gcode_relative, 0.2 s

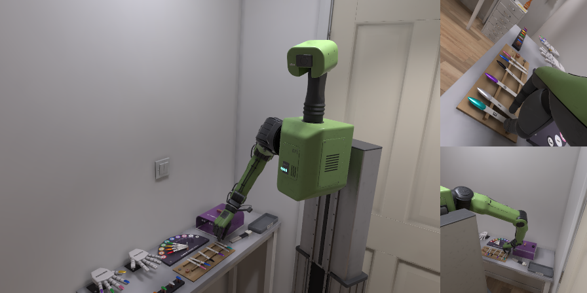R 93 -485 46, 11 -7 -99, 93 36 8, 4, tips 15 32 124, 16 58 125, 6 44 71, -10 40 64. Base. Camera 802 750 902, -47 -84 -26, -88 48 3

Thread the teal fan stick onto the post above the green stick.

G91 G1 X-0.9 Y-0.7 Z-2.1 A-0.6 B-0.3 C-0.1 S3.6
